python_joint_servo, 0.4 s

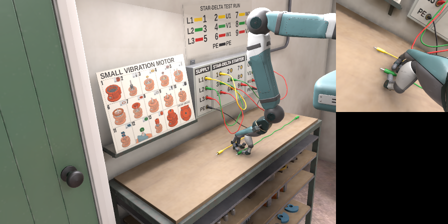R joints -11 72 124 -56 24, 449 103 872, 4 26 -97, 99 -14 0, 9, tips 18 29 106, 17 65 108, 6 43 74. Torso joints 870. Camera -183 1025 1472, 72 -61 -33, -66 -74 -9
arm.servo_j([-0.191, 1.263, 2.160, -0.973, 0.417])
arm.gripper.move(0.009)
arm.move_thumb(0.018, 0.029, 0.106)
arm.move_index(0.017, 0.065, 0.108)
arm.move_middle(0.006, 0.043, 0.074)
torso.move(0.870)

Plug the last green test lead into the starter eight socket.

arm.servo_j([-0.189, 1.277, 2.149, -0.978, 0.415])
arm.gripper.move(0.004)
arm.move_thumb(0.018, 0.034, 0.106)
arm.move_index(0.019, 0.059, 0.108)
